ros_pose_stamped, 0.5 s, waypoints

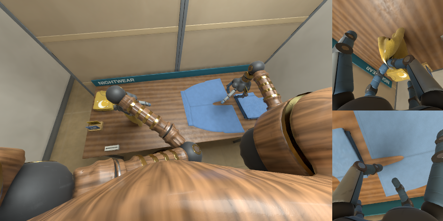R 547 -658 188, 0 0 -100, 87 49 0, 45, tips 0 -33 179, 146 0 157, 0 32 179, -146 0 158. L 499 158 294, 31 0 -95, -95 2 -31, 0, tips 0 12 174, 116 0 177, 3 -7 173, -116 0 177. Base. Camera 97 -16 970, 44 -7 -89, -16 -99 0
right_pose: {position: {x: 0.5474, y: -0.6577, z: 0.1883}, orientation: {x: -0.502, y: -0.865, z: 0.002, w: 0.001}}
right_gripper: {position: 0.0455}
right_thumb: {thumb_x: 0.0000, thumb_y: -0.0327, thumb_z: 0.1791}
right_index: {index_x: 0.1461, index_y: 0.0000, index_z: 0.1572}
right_middle: {middle_x: -0.0001, middle_y: 0.0324, middle_z: 0.1787}
right_ring: {ring_x: -0.1455, ring_y: 0.0000, ring_z: 0.1578}
left_pose: {position: {x: 0.4987, y: 0.1577, z: 0.2942}, orientation: {x: -0.692, y: 0.705, z: -0.110, w: 0.109}}
left_gripper: {position: 0.0000}
left_thumb: {thumb_x: 0.0000, thumb_y: 0.0124, thumb_z: 0.1742}
left_index: {index_x: 0.1159, index_y: 0.0000, index_z: 0.1773}
left_middle: {middle_x: 0.0026, middle_y: -0.0071, middle_z: 0.1726}
left_ring: {ring_x: -0.1158, ring_y: 0.0000, ring_z: 0.1769}
base: {forward: 0.0000, left: 0.0000, turn_left: 0.000}

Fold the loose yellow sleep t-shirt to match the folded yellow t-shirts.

right_pose: {position: {x: 0.5472, y: -0.6579, z: 0.1883}, orientation: {x: -0.503, y: -0.865, z: 0.002, w: 0.000}}
right_gripper: {position: 0.0460}
right_thumb: {thumb_x: 0.0000, thumb_y: -0.0329, thumb_z: 0.1792}
right_index: {index_x: 0.1463, index_y: 0.0000, index_z: 0.1570}
right_middle: {middle_x: -0.0001, middle_y: 0.0329, middle_z: 0.1789}
right_ring: {ring_x: -0.1455, ring_y: 0.0000, ring_z: 0.1582}
left_pose: {position: {x: 0.4828, y: 0.1480, z: 0.2869}, orientation: {x: -0.692, y: 0.705, z: -0.110, w: 0.109}}
left_thumb: {thumb_x: 0.0000, thumb_y: -0.0064, thumb_z: 0.1610}
left_index: {index_x: 0.1156, index_y: 0.0000, index_z: 0.1774}
left_middle: {middle_x: 0.0002, middle_y: 0.0192, middle_z: 0.1515}
left_ring: {ring_x: -0.1162, ring_y: 0.0000, ring_z: 0.1768}
base: {forward: 0.0001, left: 0.0001, turn_left: 0.000}
